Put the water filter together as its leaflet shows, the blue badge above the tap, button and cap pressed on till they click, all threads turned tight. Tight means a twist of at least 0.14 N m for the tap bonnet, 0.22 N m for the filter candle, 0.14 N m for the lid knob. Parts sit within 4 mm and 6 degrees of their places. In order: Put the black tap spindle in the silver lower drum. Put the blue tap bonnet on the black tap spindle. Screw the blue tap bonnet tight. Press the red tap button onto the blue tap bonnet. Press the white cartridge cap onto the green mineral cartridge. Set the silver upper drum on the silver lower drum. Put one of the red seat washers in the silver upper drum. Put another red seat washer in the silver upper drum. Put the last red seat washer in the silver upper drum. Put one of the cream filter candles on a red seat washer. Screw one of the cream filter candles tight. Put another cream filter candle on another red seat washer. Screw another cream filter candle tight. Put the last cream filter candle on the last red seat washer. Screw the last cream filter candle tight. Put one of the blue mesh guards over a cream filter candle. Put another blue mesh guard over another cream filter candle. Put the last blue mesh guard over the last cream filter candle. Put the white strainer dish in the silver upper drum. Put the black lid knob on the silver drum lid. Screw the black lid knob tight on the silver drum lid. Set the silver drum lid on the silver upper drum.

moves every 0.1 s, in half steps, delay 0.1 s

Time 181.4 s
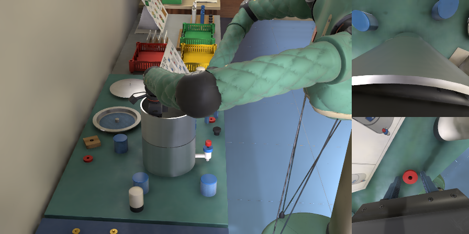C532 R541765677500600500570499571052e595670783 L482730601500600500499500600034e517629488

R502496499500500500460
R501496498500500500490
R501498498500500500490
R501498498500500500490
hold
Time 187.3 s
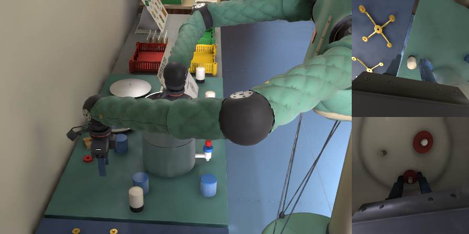C532 R499730611500600500413500549036e534661732 L444718526500600501499499600047e541623453

hold
hold
R502492501 L500498508
R503462503 L491508532498494501500
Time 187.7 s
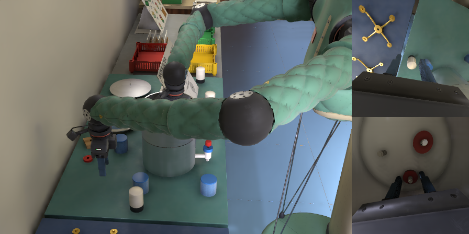C532 R499729611500600500413500549047e534661732 L444718526500600501499499600047e541623453

R501424504 L479522561498488501500
R501392502 L467536591500484500500e431530584
R502376506 L459542606500482500500e426530600
R506378527 L458542611498482501500e425536611
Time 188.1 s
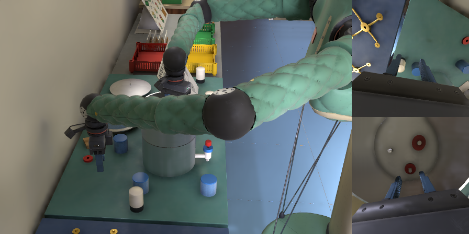C532 R499712611500600500413500549047e533654733 L438724541500600500490500599047e533626462

R514386554 L458542615498482501503e429540618
R525430589 L459542613501484502500e435550618
R528466615 L459538613501484502505e443548622
R531494631 L458544615501486502500e444552634
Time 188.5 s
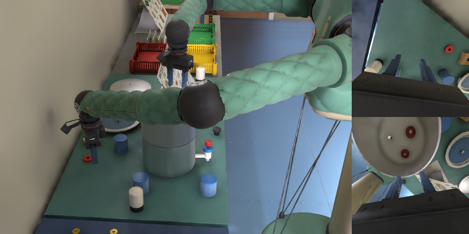C532 R502693626500600500413500549047e537642743 L428735565501600500477500597052e520632483

R529510629 L458544611499488502500
R528522627 L458546609499488502500
R527524625500500500503e597500588 L458544609501490502500
R527530625e603498584 L464554595501492502500
